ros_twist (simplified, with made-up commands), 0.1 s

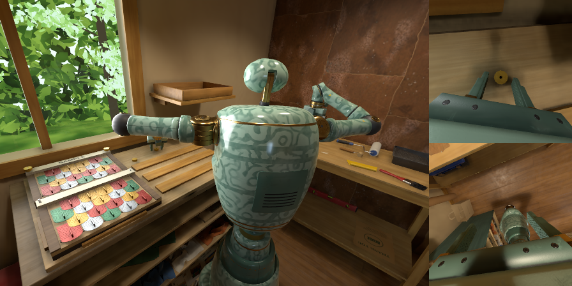R 337 -431 240, 0 1 -100, -86 -50 -1, 110. L 522 466 40, 47 14 -87, 26 -96 -1, 50. Base. Camera -611 336 567, 90 -19 -40, -18 -98 6

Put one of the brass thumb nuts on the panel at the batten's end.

right_twist: {linear: {x: 0.000, y: 0.000, z: 0.000}, angular: {x: 0.00, y: 0.00, z: 0.00}}
right_gripper: {position: 0.110}
left_twist: {linear: {x: 0.014, y: 0.004, z: -0.024}, angular: {x: 0.00, y: 0.00, z: 0.00}}
left_gripper: {position: 0.010}
cmd_vel: {linear: {x: 0.000, y: 0.000}, angular: {z: 0.00}}
